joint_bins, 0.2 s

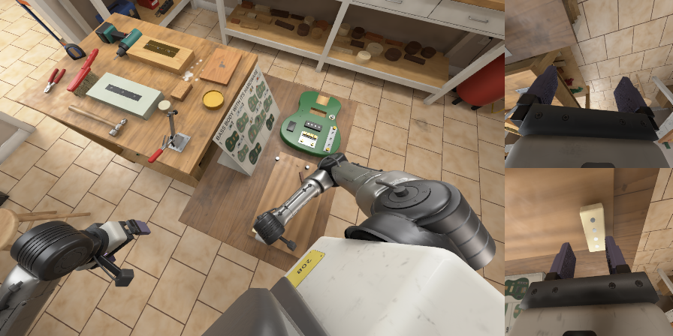R joints 19 31 -84 132 23 -102 64, 170 -75 91, 0 0 -100, -43 90 0, 50. L joints 62 56 -67 128 77 -99 68, 400 240 315, 0 0 -100, 0 100 0, 94. Torso joints 416. Base. Camera 201 -35 808, 26 -23 -94, -66 -75 0

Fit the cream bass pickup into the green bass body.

126 122 125 120 124 130 127 136 128 128 128 128 128 128 128 255 128 128 128 128
